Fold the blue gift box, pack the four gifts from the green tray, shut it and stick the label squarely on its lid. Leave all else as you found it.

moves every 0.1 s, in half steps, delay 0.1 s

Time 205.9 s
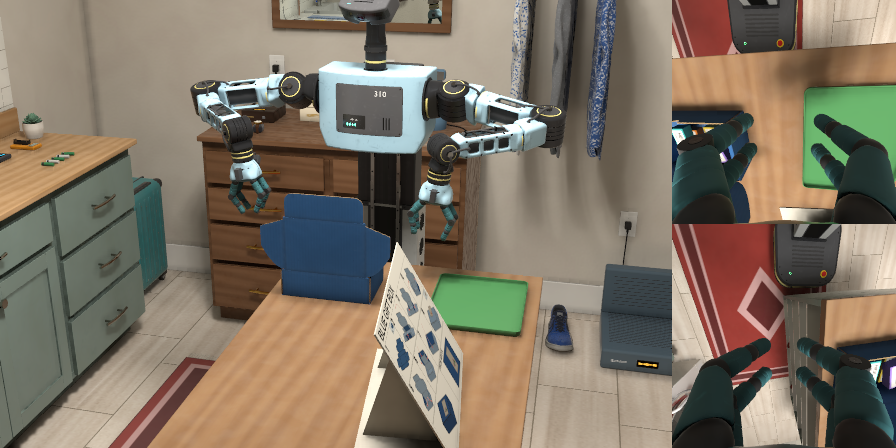C522 R439713826513599495594486467026t518479631i519521631m481521631r481478631e403654899 L564713780487599503594513467062t519539630i519461631m481461631r481539631e641650812

hold
hold
L501502502
hold
hold
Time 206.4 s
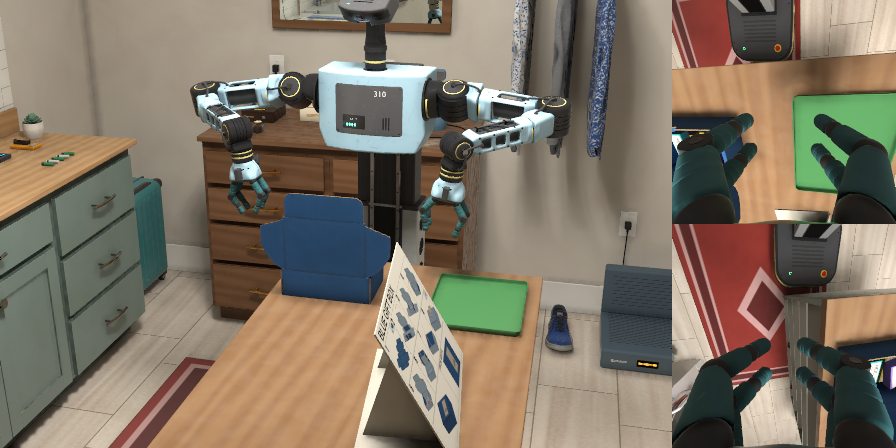C522 R439713826513599496594486467026t518479631i519521631m481521631r481478631e403655899 L566712781487599505593513467062t519539630i519461631m481461631r481539631e641650813

R502500503 L502502503
R502500503 L504502502
hold
R502502503
hold
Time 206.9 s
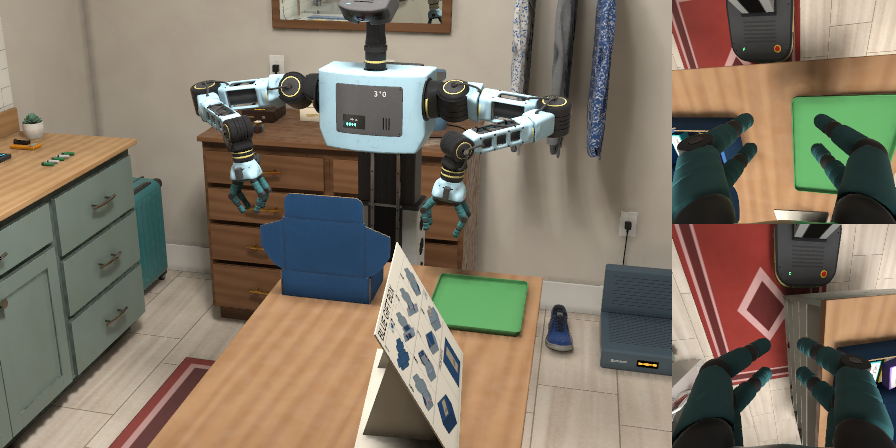C522 R439713826513599496594486467026t518479631i519521631m481521631r481478631e403654899 L567712781487599505593513467062t519539630i519461631m481461631r481539631e642650814

hold
R501502502
B499499501
B495495510
B489489523
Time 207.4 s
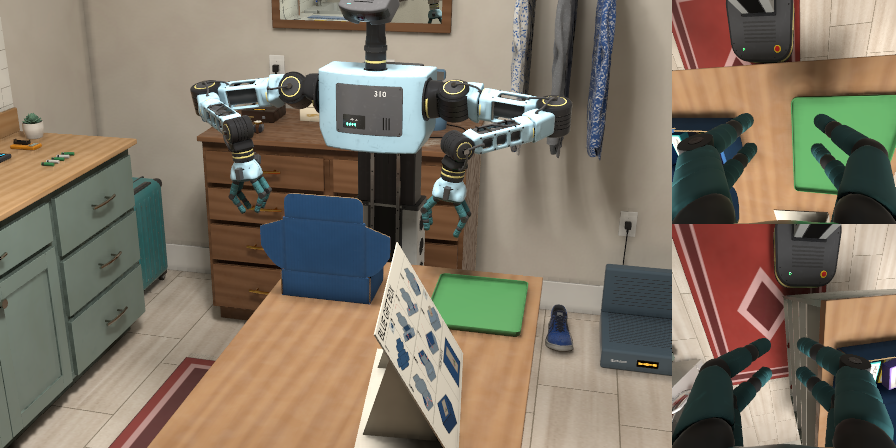C522 R440713826513599496594486468026t518479631i519521631m481521631r481478631e403654899 L567712781487599505593513467062t519539630i519461631m481461631r481539631e642650814

B485486530
B488489523
hold
hold
L503508489
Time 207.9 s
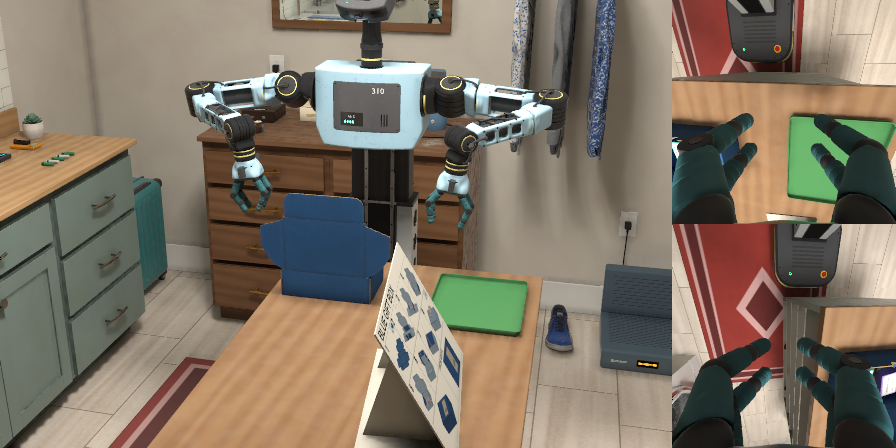C522 R440713827513599496596486474026t518479631i519521631m481521631r481478631e399654897 L571712791487599503596513473062t519539630i519461631m481461631r481539631e643650828

hold
hold
hold
hold
hold
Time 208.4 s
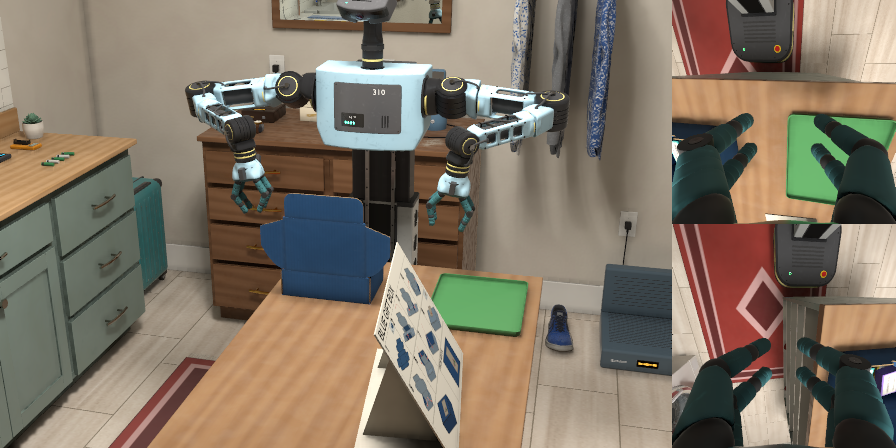C522 R441713827513599496596486474026t518479631i519521631m481521631r481478631e399654897 L571712791487599504595513473062t519539630i519461631m481461631r481539631e643649828

hold
hold
hold
hold
R518482459496474500500 L464482475497526502500t500494500i500507500m500506500r500494500
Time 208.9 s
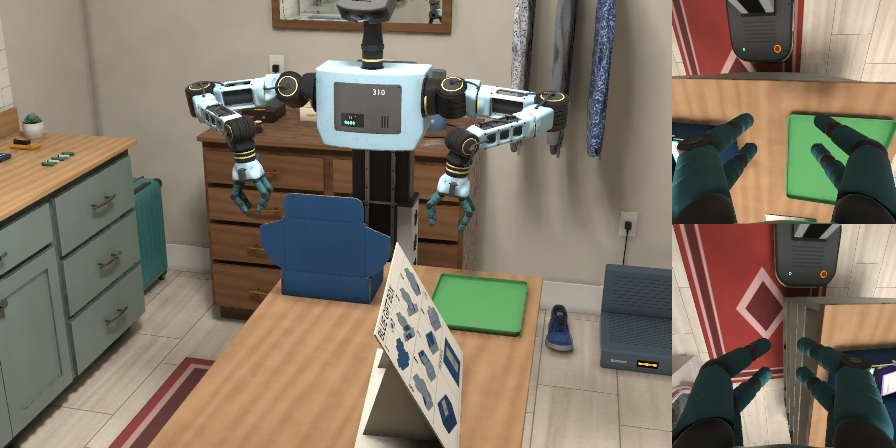C522 R441713826513599496596486474026t518479631i519521631m481521631r481478631e399654897 L571712790487599504595513473062t519539630i519461631m481461631r481539631e643650828

R535464414491446501500 L425462444492554502500t500487500i500513500m500512500r500488500
R550448376487424501500 L395448416489576504500m500512500r500488500
R553444362488416503500e548580333 L385444408487584505500t500489500i500512500m500512500r500488500
R555440361486414504500e548522333 L383442409487584505500t500497500i500506499m500507499r500494499
R558438366486414504500e545478344 L385440415485584506500t500486496i500523493m500523492r500477493
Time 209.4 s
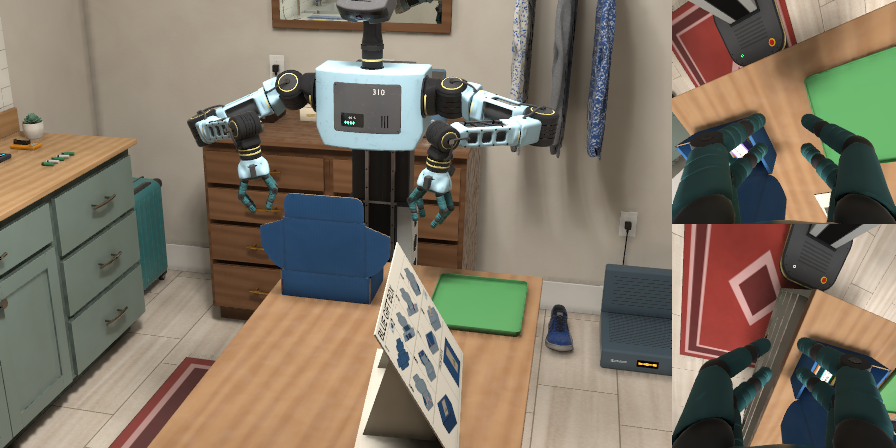C522 R449703804515599497597486521026t518479631i519521631m481522631r481478631e406672871 L552703775486599504572513432032t519524631i519475631m481476631r481525631e628657808

R558436370483416503500e549452355 L385438419485584506500t500497500i500505499m500506499r500495499
R555438370483416503500e556442367 L388442417485584506500t500487496i500519494m500520493r500480493
R540448372482412501500e560444386 L399452411485588506500t500505502i500492503m500491503r500507503
R525462376482408501500 L415466406485592506500
R504480384480402502500 L439482404483596507500r500512504
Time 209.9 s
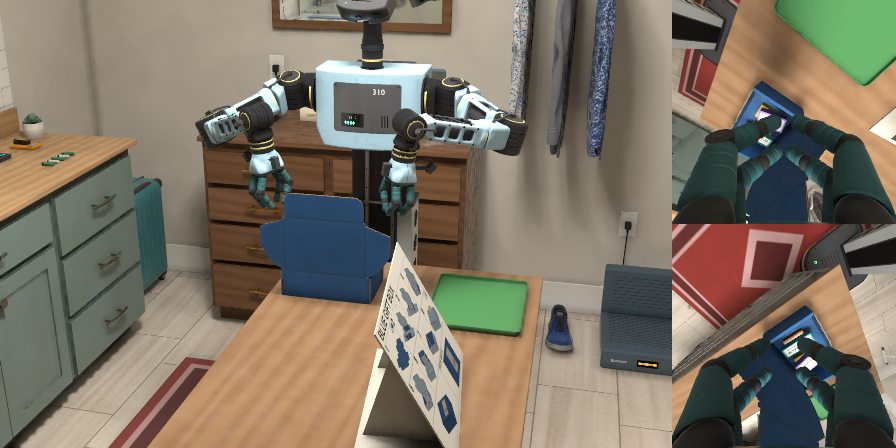C522 R458692777516599497566492575026t518479631i519521631m481522631r481478631e417663844 L530691756485599505518508402019t519519630i519484629m481484629r481516629e603655792

R490492397480404502500 L460494408482596508500m500494502
R487500431483430503500 L479502433485570506500i500498501
R491500466489462502500
hold
R498500501 L501500502496502500500
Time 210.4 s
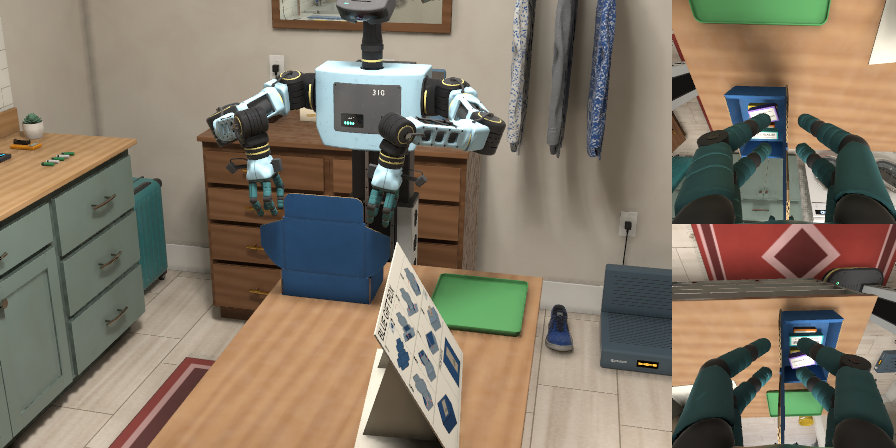C522 R457691762517598496527499596026t518479631i519521631m481522631r481478631e425658836 L524691744483598506473501404027t519522631i519478631m481478631r481522631e592653789

hold
hold
hold
hold
R500502500 L500502500
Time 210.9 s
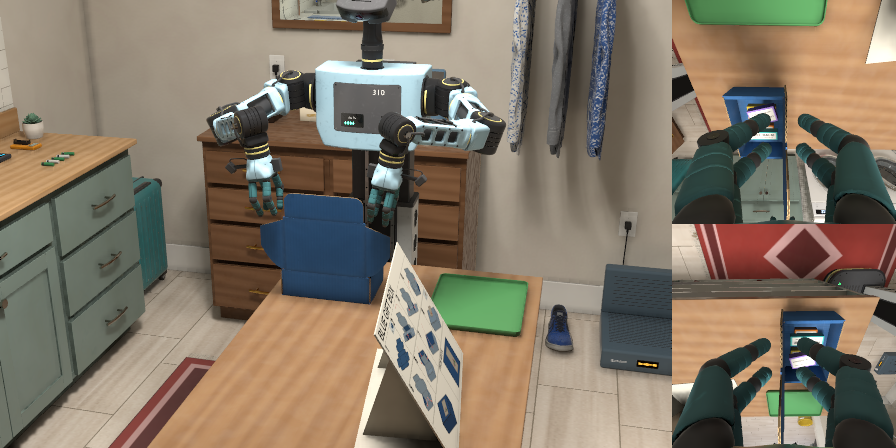C522 R457691762517598495527500596026t518479631i519521631m481522631r481478631e425658836 L524691744483598505473500404027t519522631i519478631m481478631r481522631e592653789

L500502500
hold
hold
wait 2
R500532500500498500500t501504500i500496500m500495500r500505500 L501532502502500499500t500496500i500505500m500505500r500495500
R499560498502498499500 L501560502502498499500e496514500
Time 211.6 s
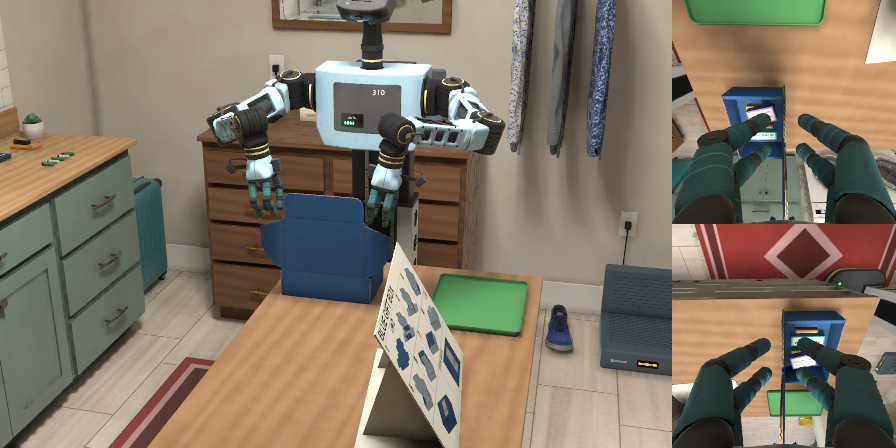C522 R457691762517598495527500596026t518479631i519521631m481522631r481478631e425658835 L524691743483598504473500404027t519522631i519478631m481478631r481522631e592653789

R499570498t500504500i500496500m500495500r500505500 L501570502t500496500i500505500m500505500
R500556500t500504500i500496500m500495500r500505500 L501556502t500496500i500505500m500505500r500495500
R499538503t500504500i500496500m500495500r500505500 L501538502t500496500i500505500m500505500r500496500
R500526504t500504500i500496500m500495500r500505500 L500526504t500496500i500505500m500505500r500496500
R500518504t500504500i500496500m500495500r500505500 L500516504t500496500i500505500m500505500r500496500
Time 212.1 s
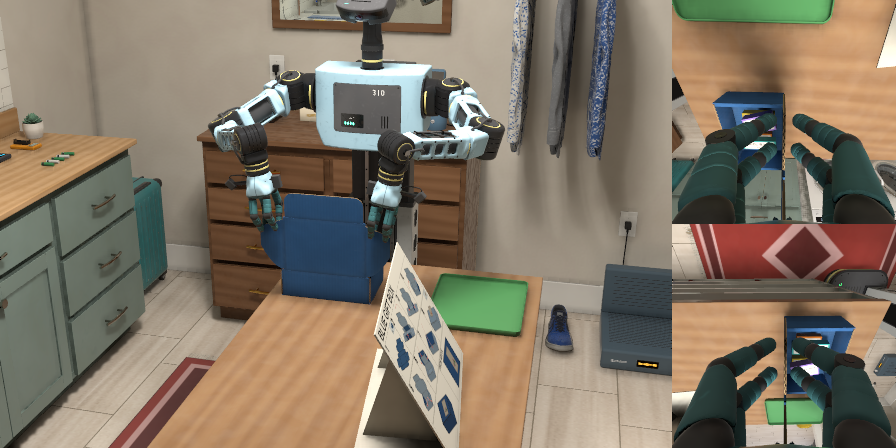C522 R456701761517598497526499597014t519485631i519516631m481514631r481485631e426663836 L524701743484599505474501403014t519516631i519486631m481485631r481515631e592657789

Rt500504500i500496500m500495500r500505500 L500512504t500496500i500505500m500505500r500496500
R501506502t500504500i500496500m500495500r500505500 Lt500496500i500505500m500505500r500496500
Rt500504500i500496500m500495500r500505500 Lt500496500i500505500m500505500r500495500
Rt500504501i500496501m500499500r500505500 Lt500496500i500505500m500505500
R500502504500502500500t500504500i500496500r500500499 L502500503500498500500t500499500i500502499m500502499r500499499
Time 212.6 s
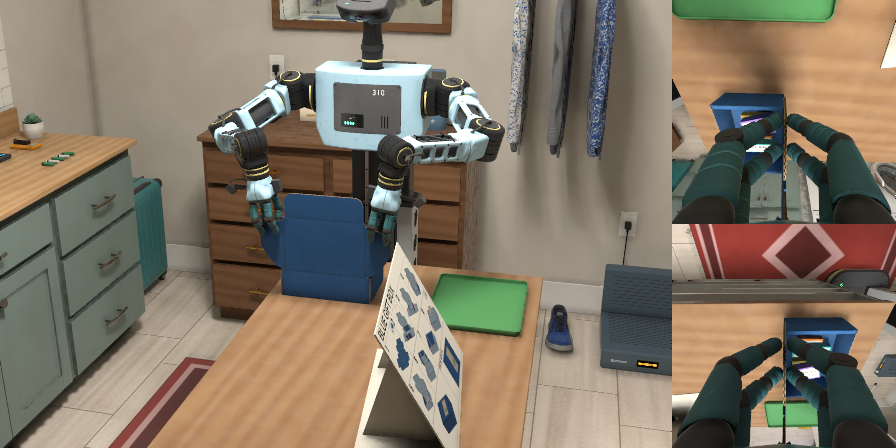C522 R456704761517598496526499597003t519491631i519510631m481509632r481492631e426664836 L524704743484599505474501403001t519510631i519492631m481492631r481510631e592658790

R502502508500516500500t500501500i500499500m500496499r500503499 L501502506500484500500t500488494i500520489m500520489r500481490
R503502512501532502500t500512493i500481489m500477488r500522488 L503502512500468500500t500477485i500535473m500535473r500465475
R508502518501552502500t500524484i500465474m500462472r500537473 L502500520500448500500t500470478i500542461m500543460r500458462
R511502523501566502500t500530476i500458461m500455458r500544459 L503500524500434500500r500459463
R516500528498578501500t500529478i500459463r500542460e480506521 L499500531498422501500
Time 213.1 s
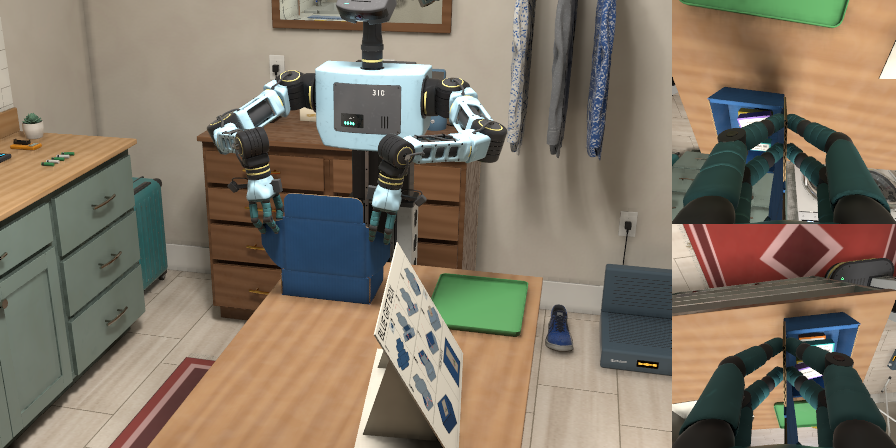C522 R457704763516599494540499592000t519494630i519507630m481507631r481494631e424665838 L524704744483599503488501401000t519507630i519495630m481494630r481507630e594658790

R519502528496586500500 L497500534497414502500
R523502531494590501500r500542461 L493502539495410503500
R527504530491590501500 L491504540491408505500e519498505
R530506531488590500500 L488506542490410506500e512504505
R533508529485590497500 L488506542487410510500e509504504
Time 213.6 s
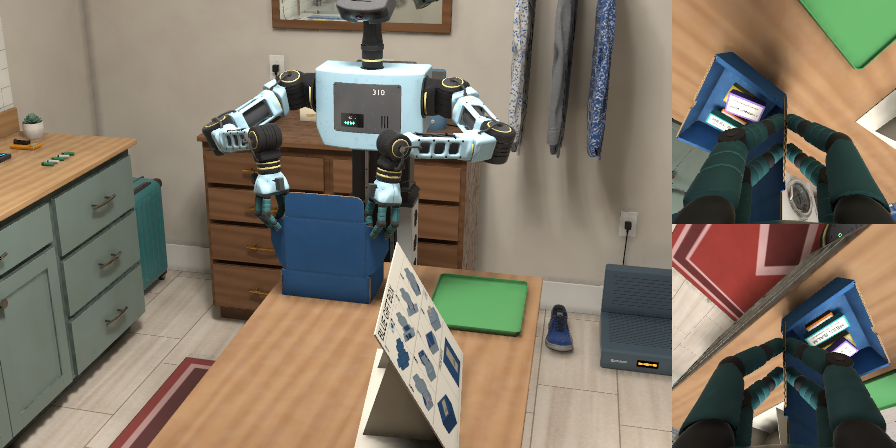C522 R460704768508598483585502553000t519495630i519507630m481507631r481495631e420668843 L524704751484598489547498411000t519507630i519495630m481495630r481507630e600660792

R535510528482590497500 L485508541485412514500
R535512528476586495500 L483510542482414517500
R533516529472578496500 L485514541477422520500
R530520531465566495500 L488520542471432522500
R526528536460550498500 L493526544464450521500
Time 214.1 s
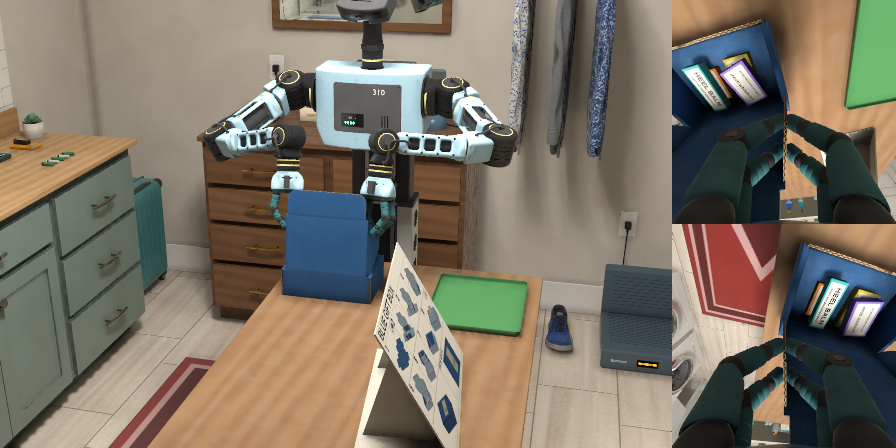C522 R468706773493593465599503488000t519495630i519507630m481507631r481495631e420674847 L521706759488594467592497460000t519507629i519495630m481495630r481507630e602664793

R521534539453532502500 L500532547458468523500
R517538541452518505500 L505538544454484520500
R512542540451506508500 L508540542452494517500
R510544536453502511500 L508542537453498514500
R509546534454500513500 L509544534454500513500
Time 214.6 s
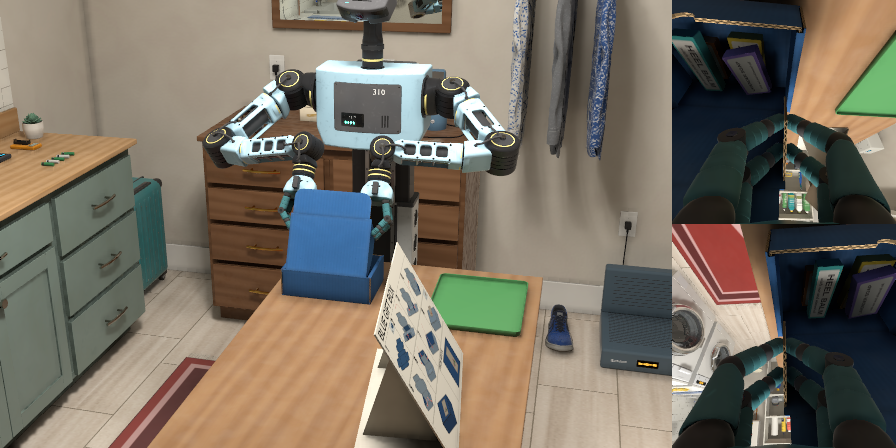C522 R471712781482577438595497470000t519495630i519507630m481507631r481495631e417681857 L521712767484577438598502478000t519507629i519495630m481495630r481507630e606671798

R508544530458500511500 L507542531458500511500
R506542526461500509500 L506540526461500509500
R505538520467500508500 L505536520467500508500
R503532517475500508500 L503530517472500507500e496518509
R502522511484500505500 L502520511e498510504
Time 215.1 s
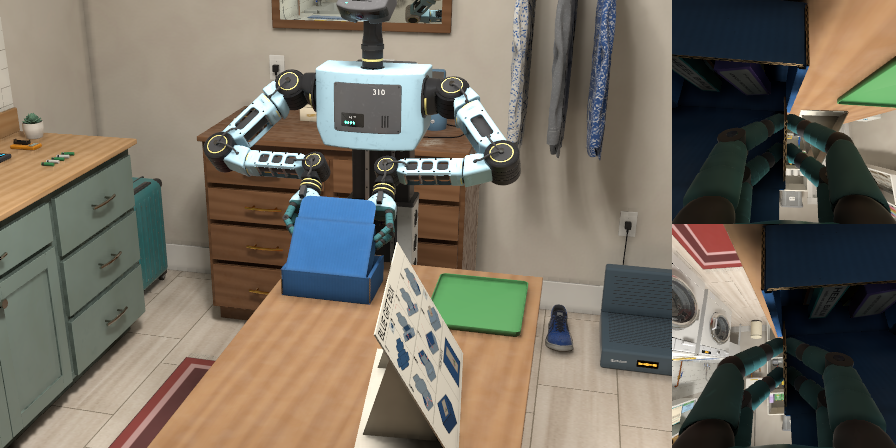C522 R473718785478556420595496470000t519495630i519507630m481507631r481495631e417686864 L522719772480557420597504478000t519507629i519495630m481495630r481507630e607678801

Le497502499
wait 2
R499504503
hold
Rt500515491i500476485m500473483r500525484
Rt501500500i500501500m500499500r500499500
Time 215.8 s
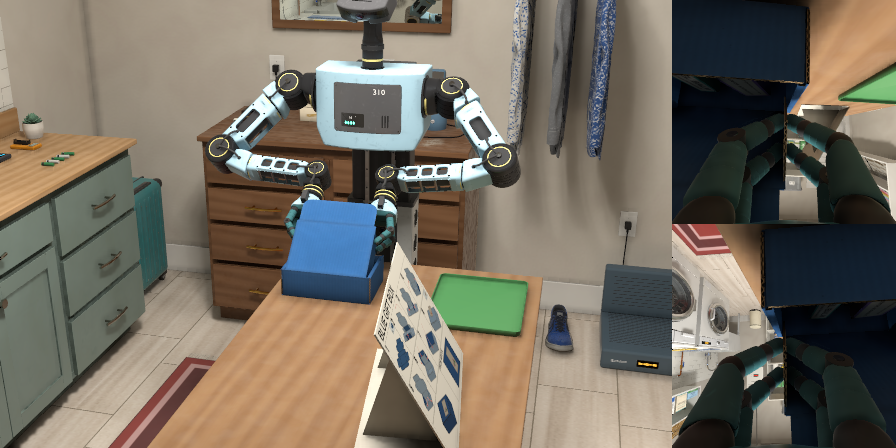C522 R473720786477550416595496471000t519495630i519507630m481507631r481495631e417688866 L522721773478550416597504477000t519507629i519495630m481495630r481507630e607679802

Rt500498500i500502500m500502500r500498500 Lt500472480
Rt500497500i500504500m500504500r500496500
Rt500490500i500510500m500511499r500489500
Rt500484500i500514501m500516499r500483500
R501502502t500484500i500511501m500511500r500487500
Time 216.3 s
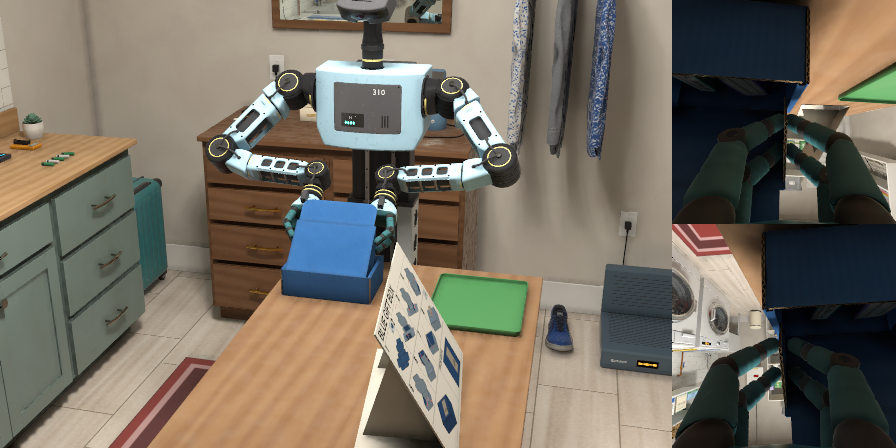C522 R473721786477550417595496471017t519483630i519516630m481517631r481484631e417688866 L522721773478550416597504477000t519507629i519495630m481495630r481507630e607679802

Rt500493501r500493500
Rt500500501m500501500
hold
Rt500502500
hold
R500502504
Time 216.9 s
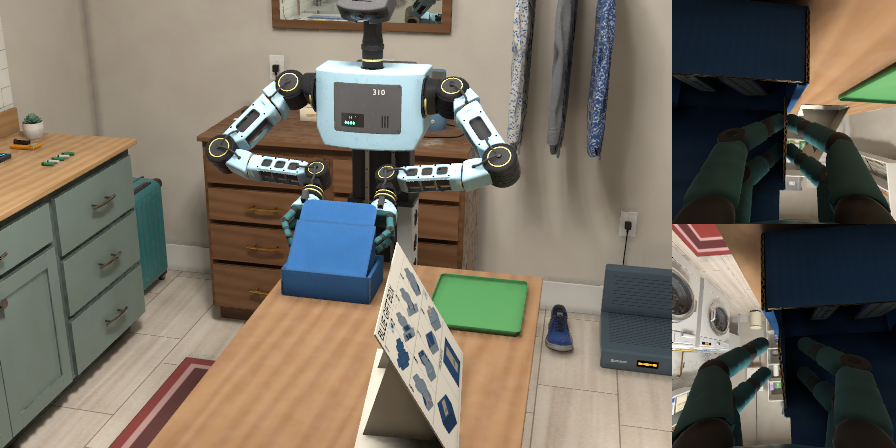C522 R473721786476550417595496470029t519477631i519522631m481523631r481477631e417688866 L522721773478550416597504477000t519507629i519495630m481495630r481507630e607679802

R502502511
R506498522
R510490536
R513480546
R513472550
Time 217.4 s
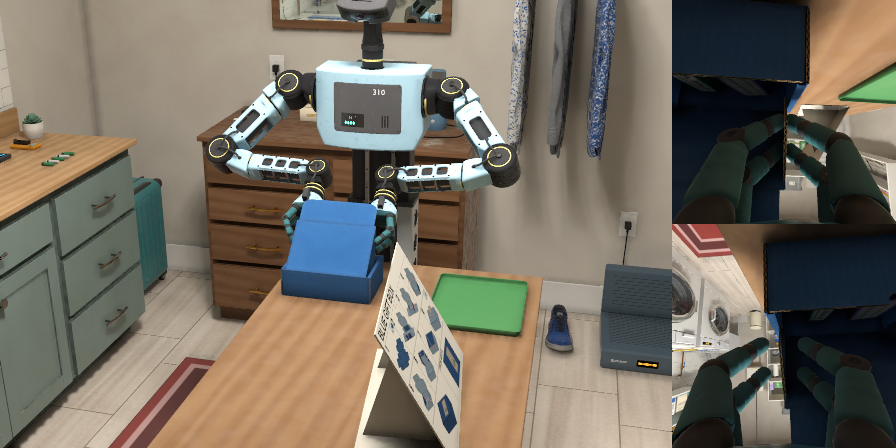C522 R474719791477550417595496471029t519477631i519522631m481523631r481477631e417688867 L522721773478550416597504477000t519507629i519495630m481495630r481507630e607679802

R509474543
R502482531
R481492523
R454500520e459462533
R423504522e440438556
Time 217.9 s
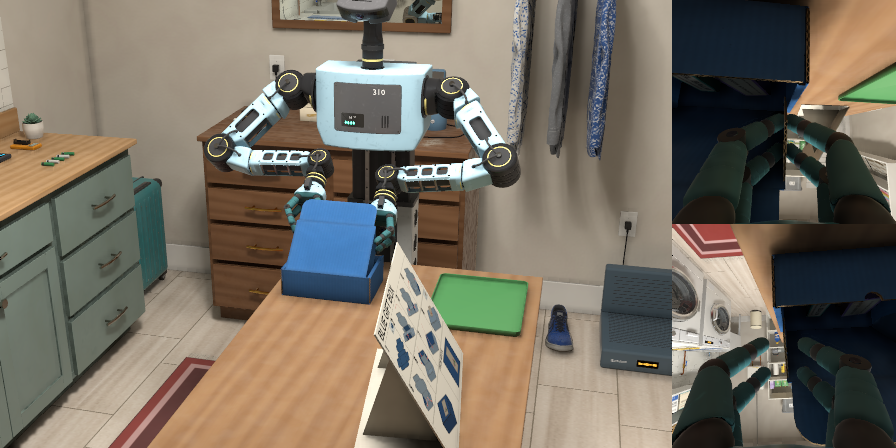C522 R473716797477550417595496471029t519477631i519522631m481523631r481477631e414687871 L522721773478550416597504477000t519507629i519495630m481495630r481507630e607679802

R401506526
R403492504513500499500
R426460465538498494500
R458430444562496487500 Lt500472481m500542460
R485410455575496481500
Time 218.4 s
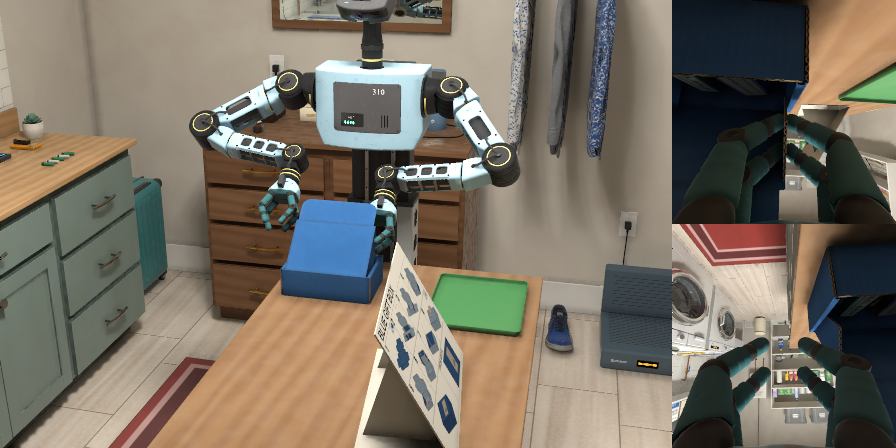C522 R456713797478559423596498470029t519477631i519522631m481523631r481477631e405674880 L522721773478550416597504477000t519507629i519495630m481495630r481507630e607679802

R505404488578494479500
R515402521580494478500
R538414533573494482500e521460409
R572436527557494487500
R612462508537496492500e560478374 L503504501498500501500
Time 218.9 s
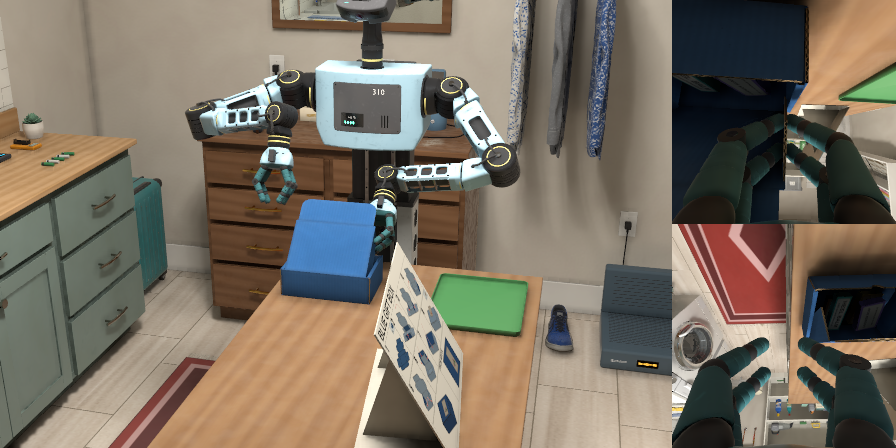C522 R458695797491593464596499473029t519477631i519522631m481523631r481477631e404663866 L522721773478550416597504477000t518507629i519495630m481495630r481507630e607679802

R643482490e579466365
R664494480e592444364
R670500474e610444372
R645508482
R594518498
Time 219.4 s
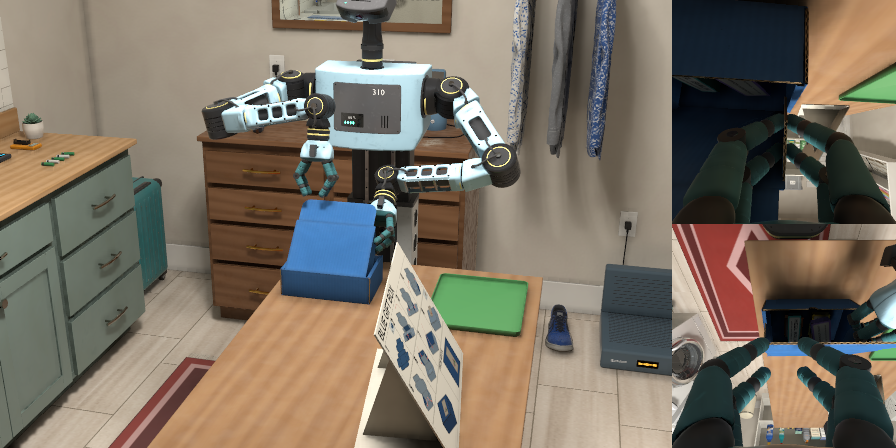C522 R491692794493597475597501474029t519477631i519522631m481523631r481477631e425654835 L522721773478550416597504477000t518507629i519495630m481495630r481506630e607679802

R544528507 L500502500
R509532504
R498532497
R495530491
R498524492
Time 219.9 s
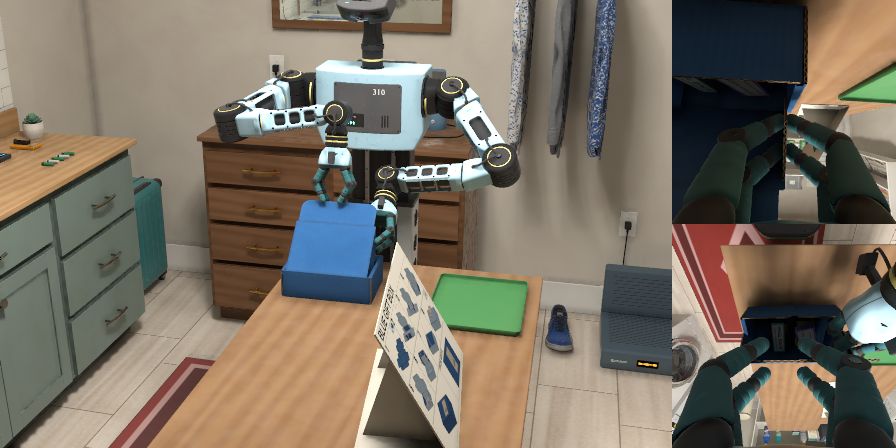C522 R496697794493597475597500474029t519477631i519522631m481523631r481477631e429656832 L522721773478550416597504477000t518507629i519495630m481495630r481507630e607679802

hold
hold
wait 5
R498502504
hold
Rr500501500
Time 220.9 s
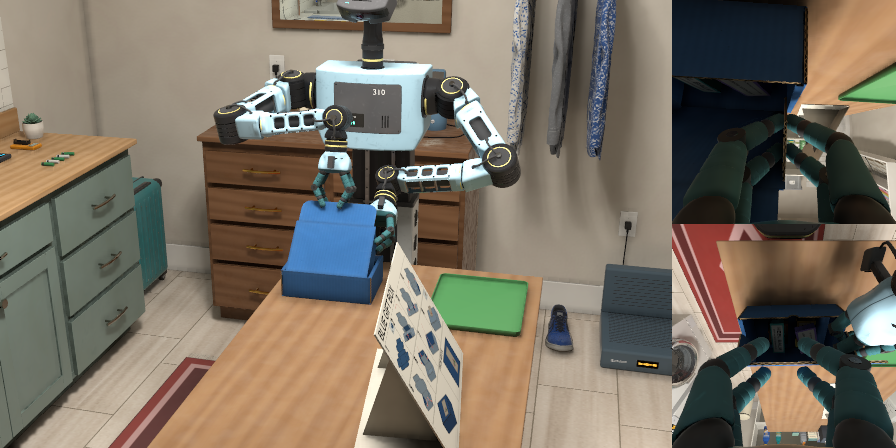C522 R496699793493597475597500474029t519477631i519522631m481523631r481477631e429657833 L522721773478550416597504477000t518507629i519495630m481495630r481507630e607679802

R499502503 Lt500473482m500542459
Rr500499500
hold
Lt500485492i500524484m500526483r500476485
Lt500499500i500499500m500500501r500501500
Lt500502500i500498500m500498500r500502500
Lt500504500i500496500m500496500r500504500
Lt500510500i500487500m500487499r500510500
Lt500518500i500482500m500480499r500517500
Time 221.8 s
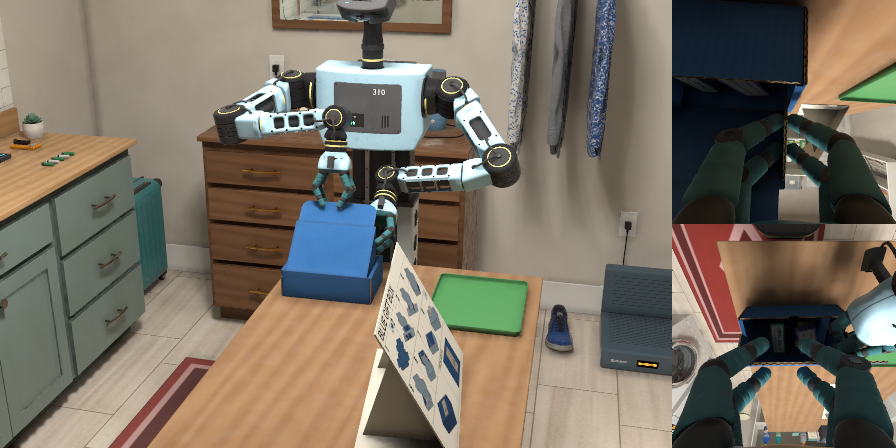C522 R496699793493597475597500474029t519477631i519522631m481523631r481477631e428657833 L522721773478550416597504477004t518512630i519492630m481491631r481511630e607679802

Lt500516500m500485500r500513500
Lt500506500i500492500m500492500r500508500
Lm500498500
Lt500497501
hold
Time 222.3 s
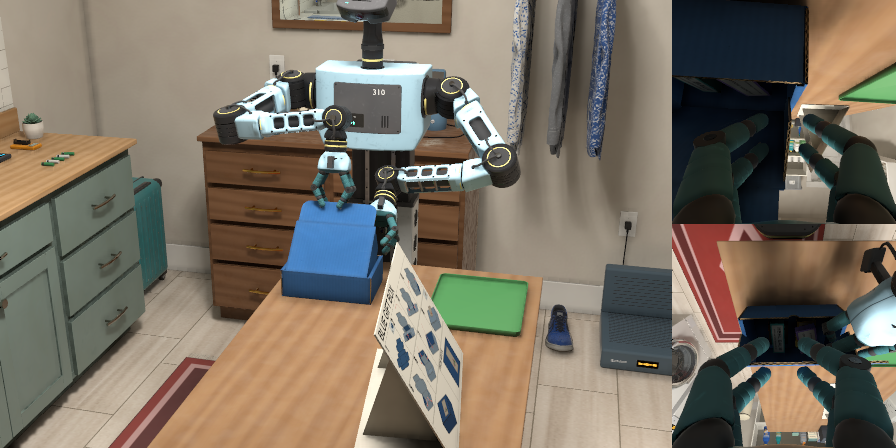C522 R496699793493597475597500474029t519477631i519522631m481523631r481477631e428657833 L522721773478550416597504477033t518525631i519476631m481475631r481525631e607679802

hold
hold
Rr500499501
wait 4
L499500503
hold
Rr500499500
hold
hold
L501502509
L503500517
L507494531
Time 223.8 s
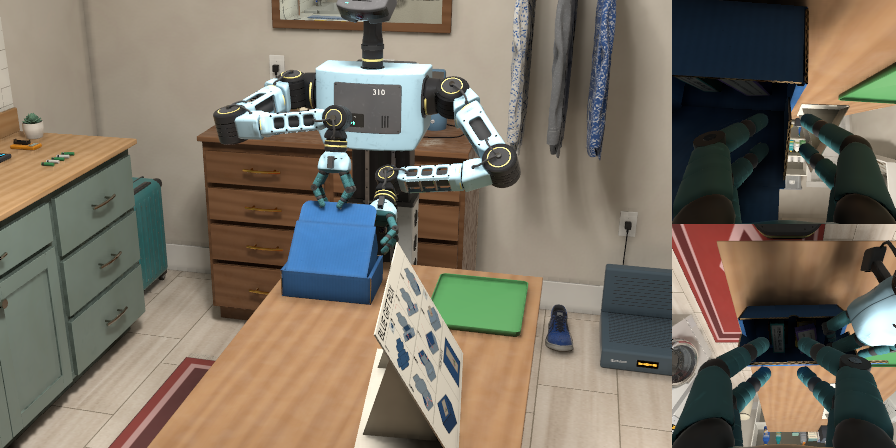C522 R496699793493597475597500474029t519477631i519522631m481523631r481477631e428657833 L522721774478550416597504477033t518525631i519476631m481475631r481525631e607679802

Rr500499500 L509486543
L512478551
L513472550
L512476537
L517486520
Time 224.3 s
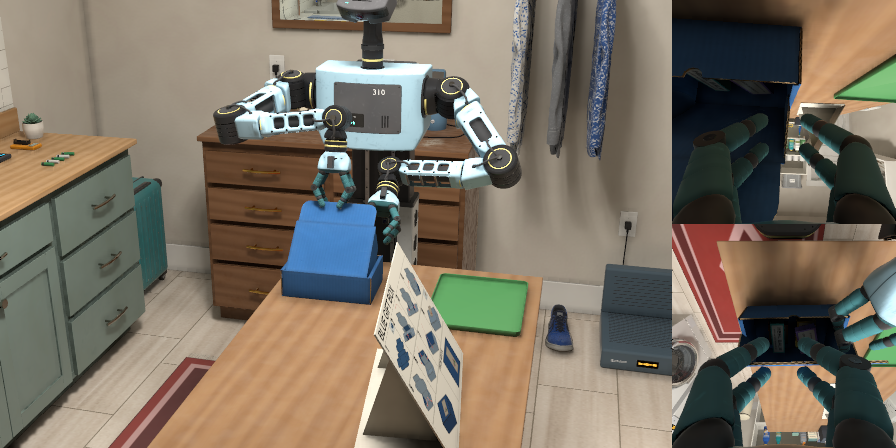C522 R496699793493597475597500474029t519477631i519522631m481523631r481477631e428657833 L525717782478550416597504477033t518525631i519476631m481475631r481525631e608680803

L536496502
L563502488
Rr500499500 L589506478e596442534
L600506473
L577504480
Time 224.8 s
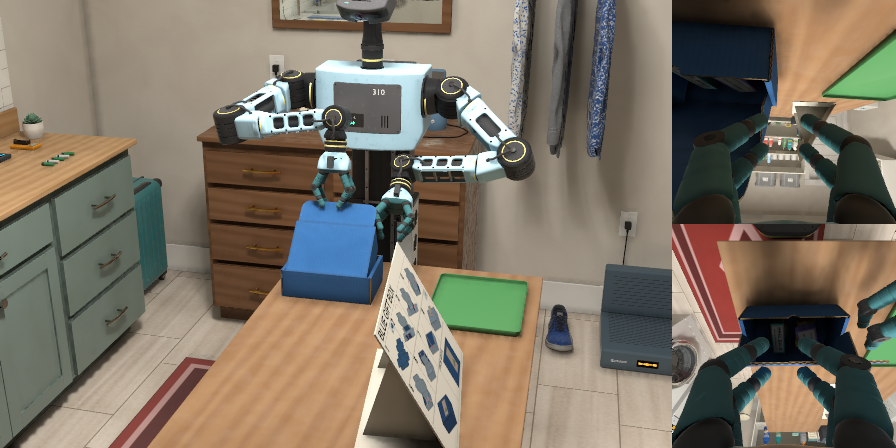C522 R496699793493597475597500474029t519477631i519522631m481523631r481477631e428657833 L538716780478550416597504477033t518525631i519476631m481475631r481525631e622673808

hold
hold
Rr500501500 L500502500
hold
hold
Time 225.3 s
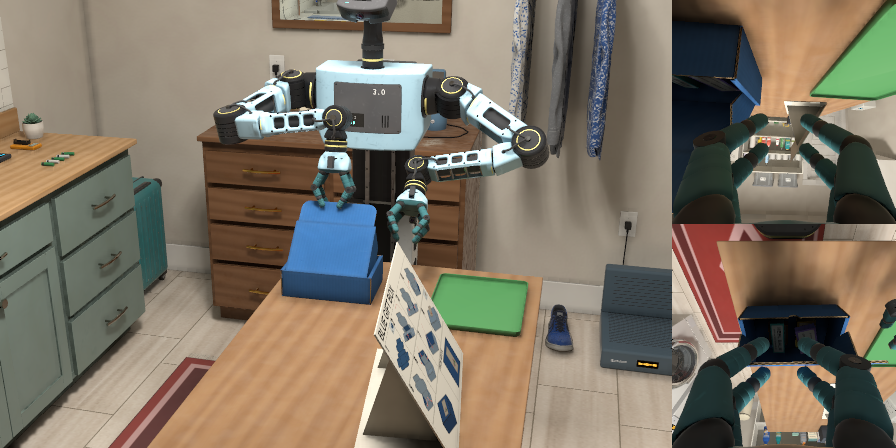C522 R496699793493597475597500474029t519477631i519522631m481523631r481477631e428657833 L543716778478550416597504477033t518525631i519476631m481475631r481525631e627670812

R501514509502498499500 L500494468527508498500t500503500i500497501m500498501r500502501
R502528515504496500500 L498482438555518498500
R504544526 L498468410577526501500m500498500r500502500
R506554534506498499500 L491460406584528504500i500499500
R508558537506500499500 L468464403578524507500
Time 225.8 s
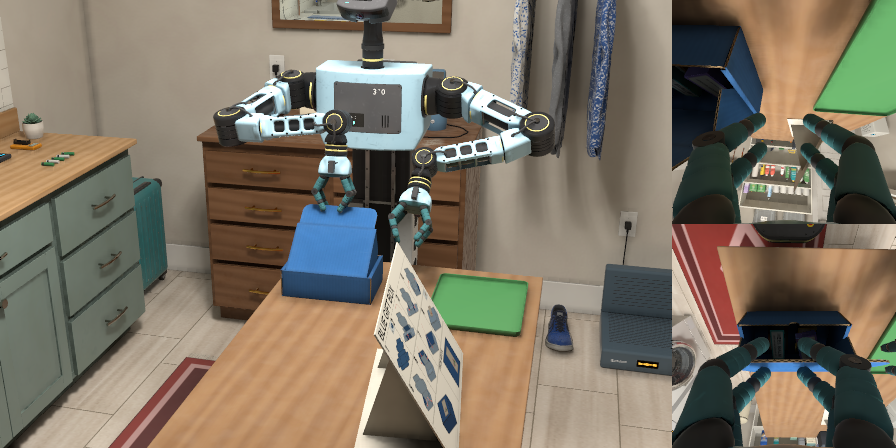C522 R497704796494597477597500476029t519477631i519522631m481522631r481477631e428660834 L543714767472576441595511469038t518528631i519473631m481473631r481527631e632658812

R508562537508500498500 L436474403569518506500
R505564532508500498500m500501500 L395498404553512503500
R503564528510500497500 L363518406538506498500e343506395
R503564524508500498500 L340534418526502496500e321514408
R502560522508500498500 L328538432519500496500e305514429
